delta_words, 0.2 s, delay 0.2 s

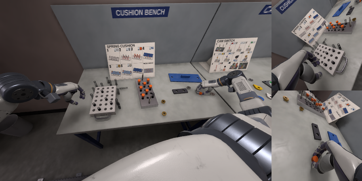R 529 571 465, 0 100 0, -88 0 47, 16, tips 15 30 124, 24 61 125, 6 60 125, -10 40 65, -21 39 59. L -300 394 273, 0 100 0, -37 0 -93, 25, tips 15 -27 124, 24 -67 125, 6 -67 126, -10 -40 66, -21 -39 59. Base. Camera 586, 0 76 65, 100 0 0

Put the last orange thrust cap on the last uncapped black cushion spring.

R left 14 up 30 near 2 tipnear 1 ccw 1 close 16t501514496i499494498m499493497r500500495l501500496 L right 0 open 1t500500500i500500500m500500500r500500500l500500499 B500500500
